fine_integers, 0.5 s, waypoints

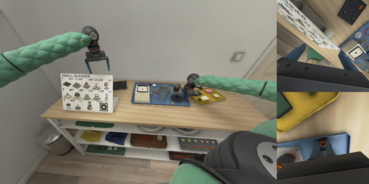R 533 -709 19, 0 0 -100, -90 44 0, 18. L 798 -56 321, 0 0 -100, 0 -100 0, 110. Base. Camera 140 -43 595, 71 -33 -61, -42 -91 0
53343,-70943,1857,16646,-26585,25,1805,79807,-5603,32059,-31394,-5,22,11000,0,0,0

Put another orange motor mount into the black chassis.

53411,-70980,3977,16652,-26611,-8,1479,79834,-5619,32027,-31386,-5,43,11000,3,-1,-4
